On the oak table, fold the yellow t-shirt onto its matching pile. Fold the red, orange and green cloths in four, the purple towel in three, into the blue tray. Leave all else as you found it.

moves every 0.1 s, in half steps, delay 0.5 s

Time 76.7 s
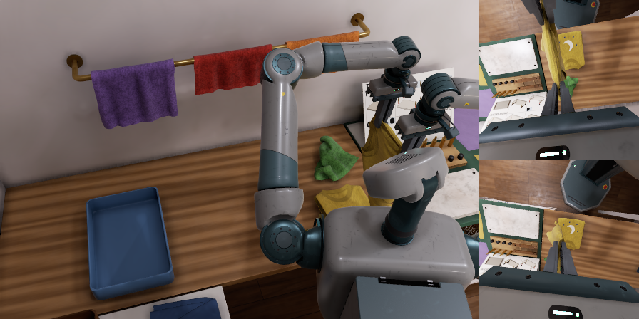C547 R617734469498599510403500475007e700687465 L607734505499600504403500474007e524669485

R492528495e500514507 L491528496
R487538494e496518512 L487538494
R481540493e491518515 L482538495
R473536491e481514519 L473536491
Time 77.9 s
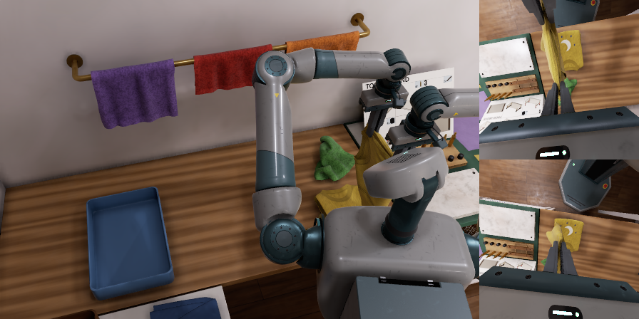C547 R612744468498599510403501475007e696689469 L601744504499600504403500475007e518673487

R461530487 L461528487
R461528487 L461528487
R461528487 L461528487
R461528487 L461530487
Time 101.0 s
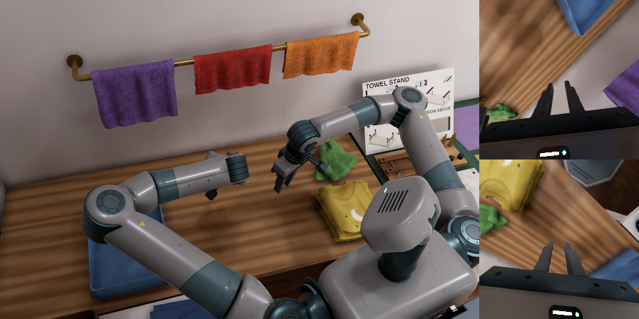C547 R530772474486598515428500431030e618708496 L480757482479571568414454523030e430688386

L497470533521516544500e515500528
L497470533522516543500e514504526
L499470532521516541500
L498470530521516541500
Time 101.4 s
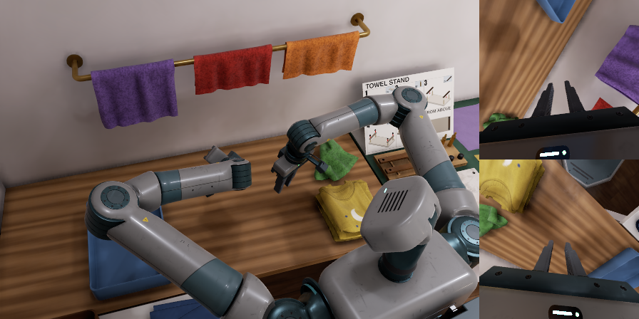C547 R531772474486598515428500431030e618708496 L479753488473558577429434525030e431688388

L498472530521516541500
L499472532522514543500
L499470532522514543500
L500470531521516544500e503524517
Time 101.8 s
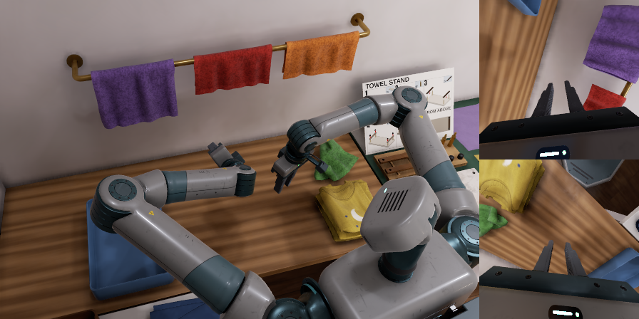C547 R531772474486598515428500431030e618708496 L478748494469542585449417522030e433688392

L502470529521516544500e491538508
L501472528518514540500e486550504
L500480519515510528500
L501488509
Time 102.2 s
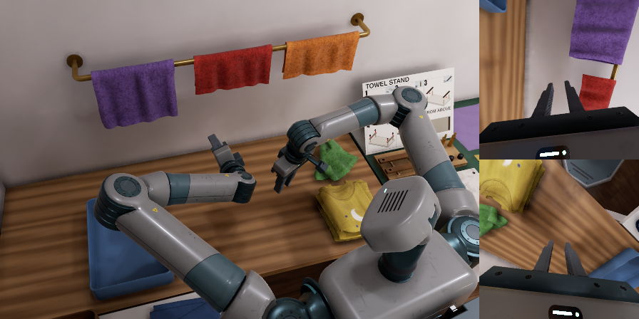C547 R531772474486598515428500431030e618708496 L477744499469524592471406515030e434690395

hold
L502496499502502503500
hold
hold
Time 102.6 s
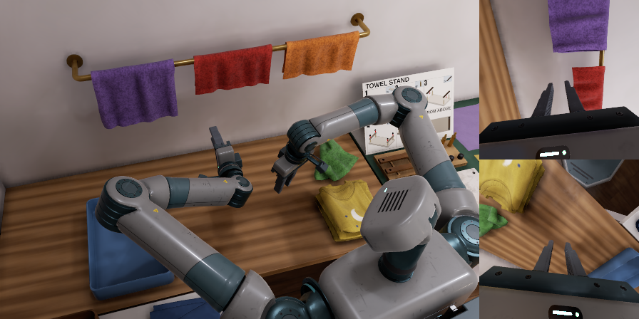C547 R531772474486598515428500431030e618708496 L477740504473508596494400506030e434694397

B501500500
B508498501
B519496502
B530494502
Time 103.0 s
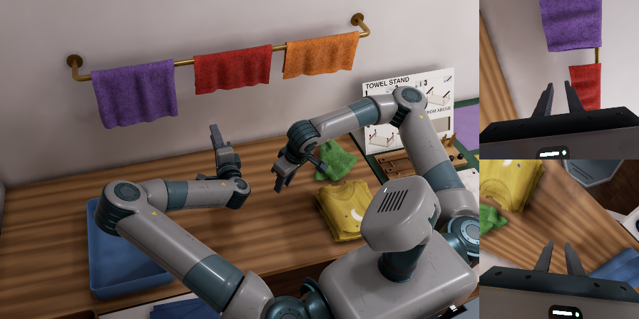C547 R531772474486598515428500431030e618708496 L477739505474504597499400504030e432697397

B535493502
L503502505 B534493502
B526495501
B514497501
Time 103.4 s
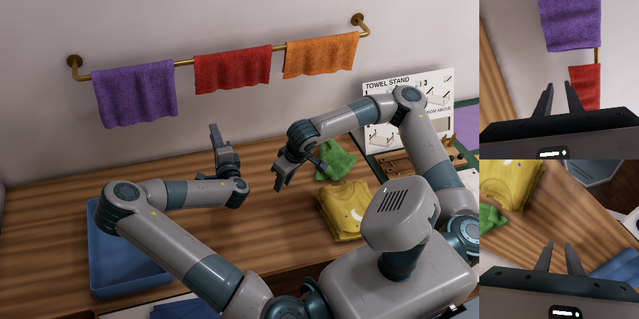C547 R530771475486598516428501431030e618708497 L476738506474503597499400503030e432697398

hold
hold
hold
hold
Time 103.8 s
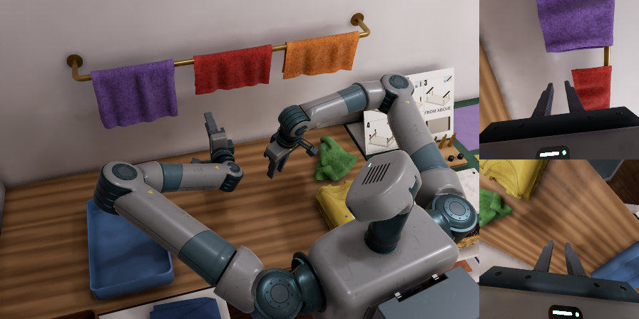C547 R526773490486598515428500430030e614709511 L472740521474504596499400504030e429698411

hold
hold
hold
hold
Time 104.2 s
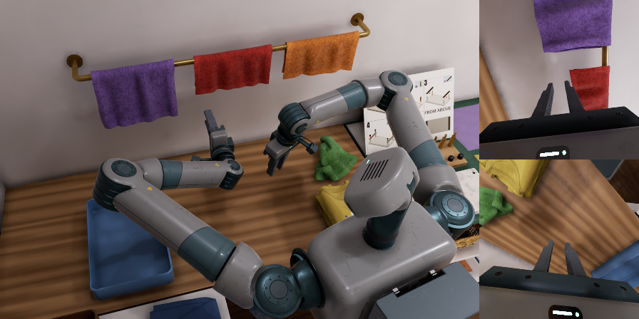C547 R525771491486598515429500430030e613708515 L472738521474503596499400503030e428697414

hold
hold
hold
R503472508502514503516 L503482498494500499516
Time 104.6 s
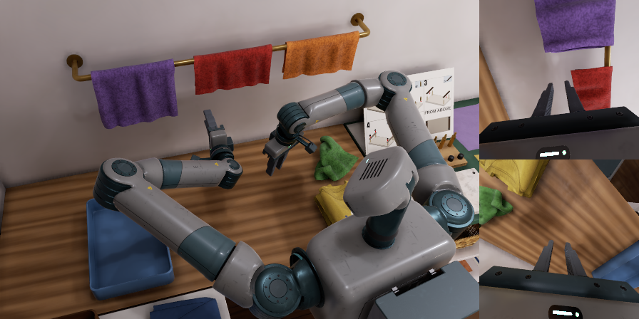C547 R525772492486598515428500430030e613709515 L471739523474504596499400504030e428697414

R505446518504528510500 L504466495489500498500
R504424526506538513500 L506450494485500495500
R508418528506544513500 L505448492482500495500
R507416529506544513500 L506448494482500495500e511432472
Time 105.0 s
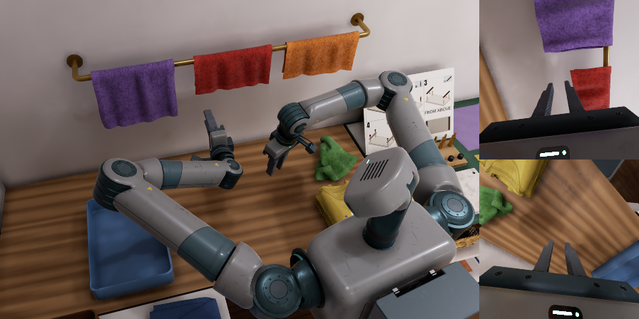C547 R525772492486598515428500430030e613708515 L471739522474503596499400503030e428697414

R505416530504546514500 L504448495481500496500e512430471
R506414532505546516500 L502448496481500496500e515432472
R506414532507546515500 L502446496481500496500e517432470
R508414531507544515500 L504446495482500495500e518434469
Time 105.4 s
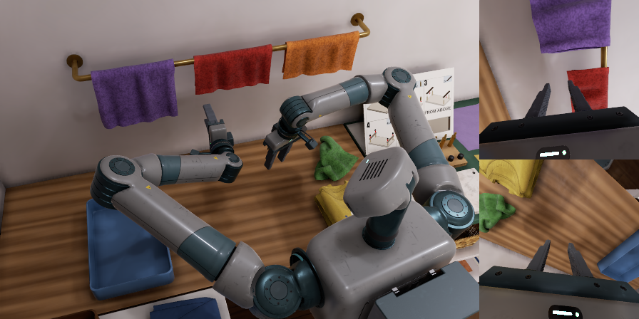C547 R525764495484597519419498441046e614705515 L471734522474509596498400509046e428693412

R508414531506544513500 L506446494482500495500
R508414531506546513500 L505446492482500495500
R508414531506546513500 L503446493481500496500
R508414531507546515500 L505446492481502496500
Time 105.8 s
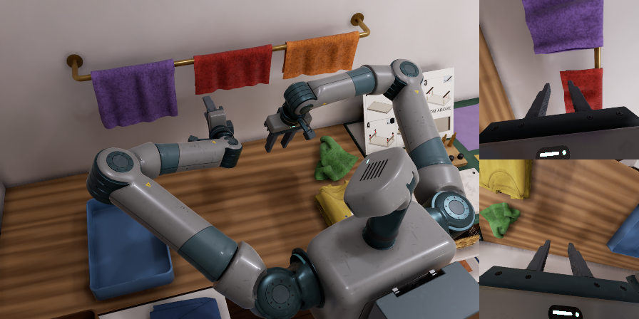C547 R526751500482595526407493463046e617697513 L471727522474520595495402519046e430682407

R508414531507544515500 L506446494482502495500
R509414530507544515500e498448478 L506446494482500495500
R509416530507546515500e501434471 L506446494482500495500
R506418532505544516500e504426465 L504448495481500496500
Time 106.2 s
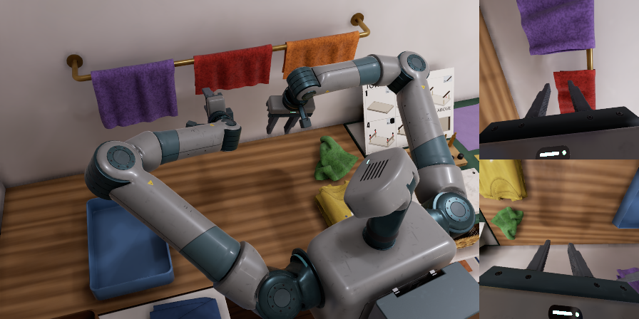C547 R527737505483593533402487487046e618689511 L472718521475530592492405529046e433671402

R503420534505544518500 L502450499481500496500
R499428539504542521500 L500452504482500495500e536458494
R494436546503540524500 L499456513482500495500
R492442550503540527500 L499458517481500493500
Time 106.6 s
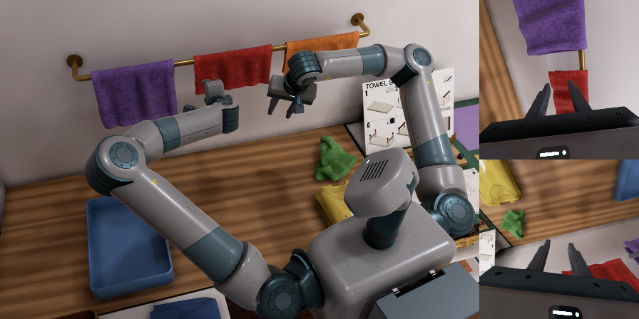C547 R528724510485590540403479511046e618681508 L472710520476540589490408538046e436663397

R488442552503540527500 L497460518480500494500
R487442551503540527500 L497458518481500496500
R489442550503538527500 L496458517482500495500
R489442550504538528500 L498458515482500495500
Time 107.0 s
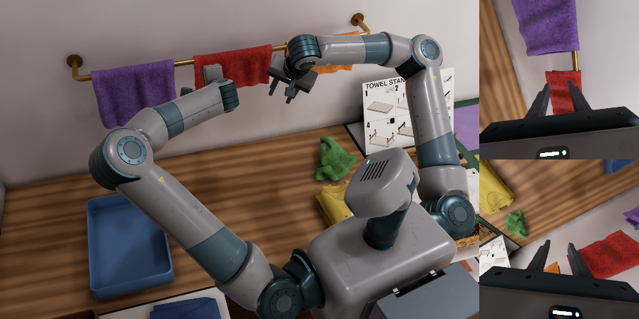C547 R528712516487588546411469533046e618671503 L472703521477549584488413548046e441655394

R489442550504538528500 L498460515482500495500
R487442551504540528500 L499460517481500496500
R487442551503540527500 L497460518481500496500
R489442550503540527500 L497460518482500495500e531498545
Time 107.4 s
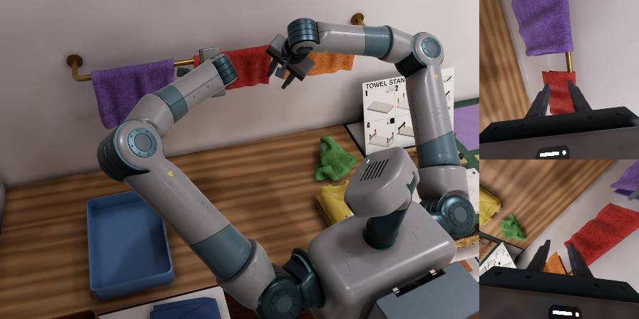C547 R526703525485585550425457551046e618668501 L471697524479559578485419557046e446650395

R490442551504538528500 L499460517482500495500e534498547
R489444550504538528500 L498458515482500495500
R490446549503536527500 L498460515483500496500
R494460535503526519500 L500470512489502498500
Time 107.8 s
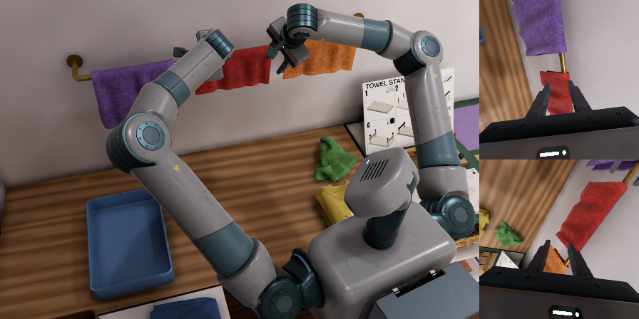C547 R524694533483582554445447565046e616666500 L470690527481567571482426565046e450649399

R497476518502516511500
L500492500497500499500
hold
L502496496
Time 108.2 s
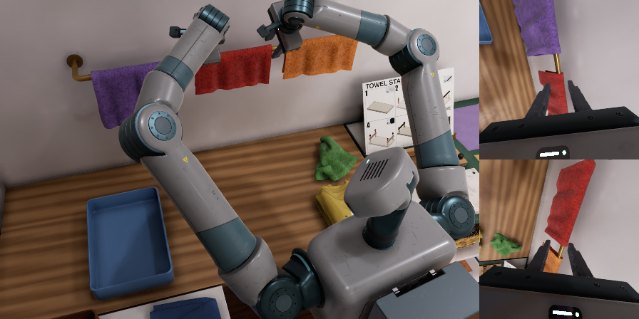C547 R522685541483579559469439573046e612663498 L470684530483575564480434572046e455649406

hold
R502502499 L503502501
R499516510 L499516510
R497532521 L497534521
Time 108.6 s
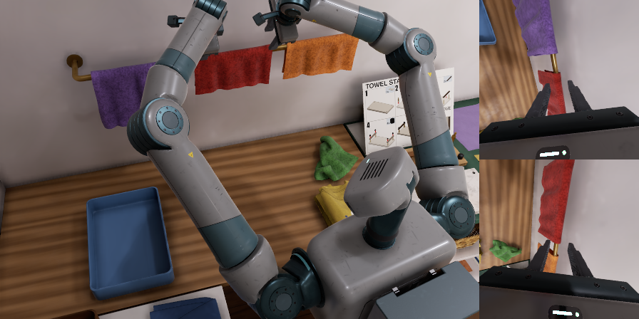C547 R521682545484578560480438575046e610662496 L469682531484578561480437575046e458649410

R494546532 L495546529
R493554538 L494554535e500526533
R493556538 L494554535e503526534
R494554535 L495554534e503528534
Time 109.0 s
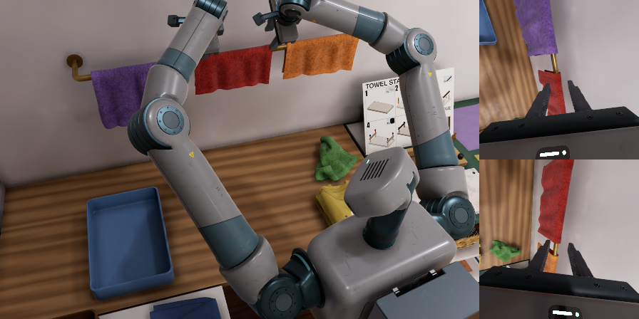C547 R521682545484578561480437575046e610662496 L469682532484578561480437575046e458649410

R493552533 L495554534e500530538
R494550532 L494550532e500530538
R496536524 L496538524
R499522513
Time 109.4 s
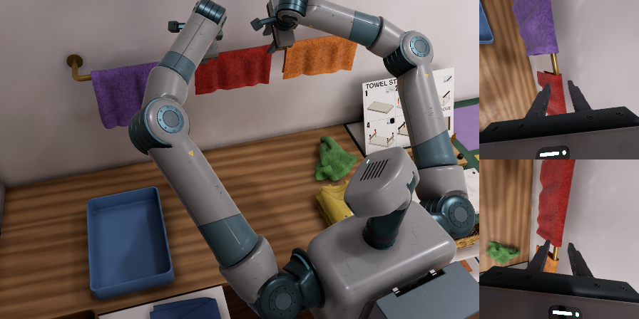C547 R520689550484578561480437575046e610666499 L468689537484578561480437575046e458652414

hold
hold
hold
hold
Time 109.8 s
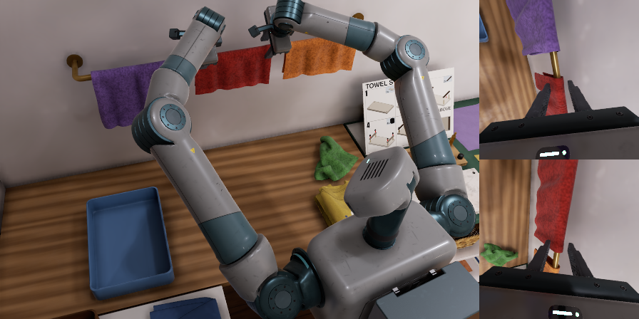C547 R518698556484578561480437575046e609671502 L467698542484578561480437575046e458656418

R500498500500500500497 L502500499500500500497
R500498500500500500496 L502500499
R501498497500500500497 L501498497500500500497
hold
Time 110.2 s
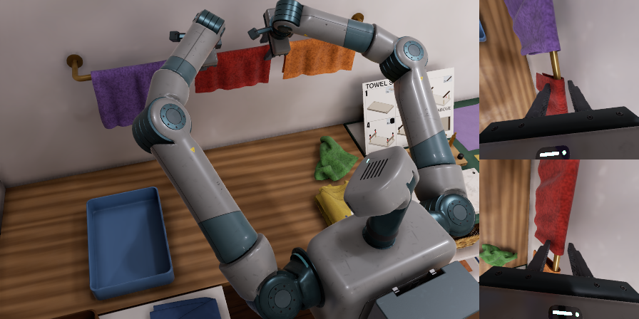C547 R518700557484578561480437575046e609672503 L467700543484578561480437575046e458657420

R502498496501500502497 L502498496500500500497
hold
R502498499500500500497 L502498499500500500497
hold
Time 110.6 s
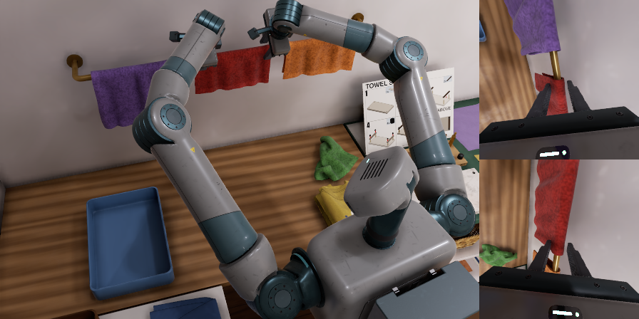C547 R518700558484578561480437575042e609673503 L467700544484578561480437575043e458657420

R501498497500500500497 L501498497500500500497
hold
R502498496500500500497 L502498496501500502497
hold
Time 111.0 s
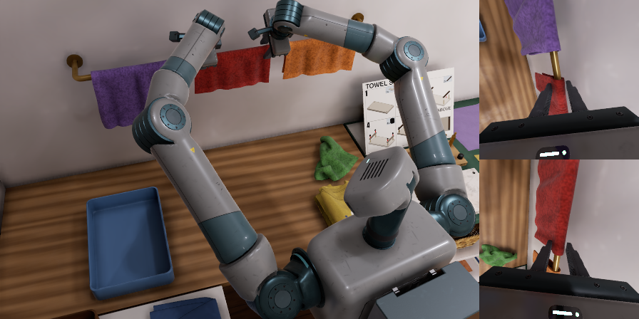C547 R518700557484578561480437575034e609673503 L467700543484578561480437575034e457657420

R503498498500500500497 L502498496500500500497
hold
R501498497500500500497 L501498497500500500497
hold
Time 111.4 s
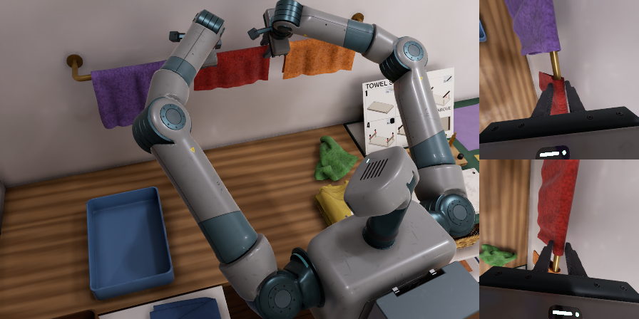C547 R518700557484578561480437575028e609673503 L467700543484578561480437575028e457657420

hold
hold
hold
hold
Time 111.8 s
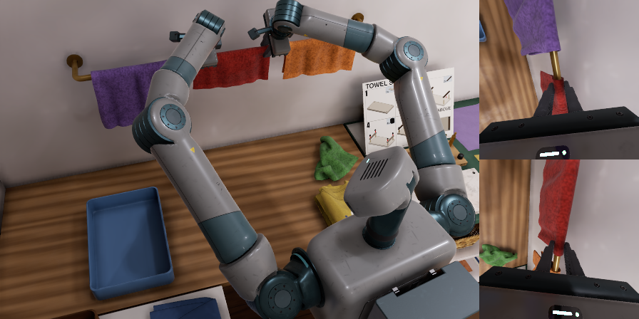C547 R518700557484578561480437575023e609673503 L467700543484578561480437575024e457657420

hold
L500498496
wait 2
R502494496 L501496494
R502492496 L502494492
R503490493 L502490492
R504488491 L502490489
R504488491 L502488489
R504488491 L504488488
R504488491 L502488489
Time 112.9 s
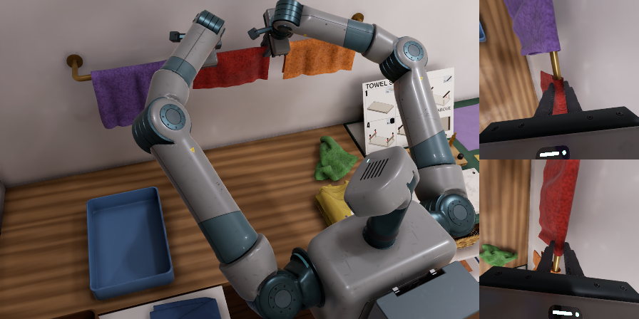C547 R518700557484578560480438575023e609673503 L467700543484578561480437575024e457657420

R503490493501500502497 L504488491
R503492493501500502496 L502492492500500500497
R501494494 L503492493500500500496
R503492493500500500497 L503492493500500500508
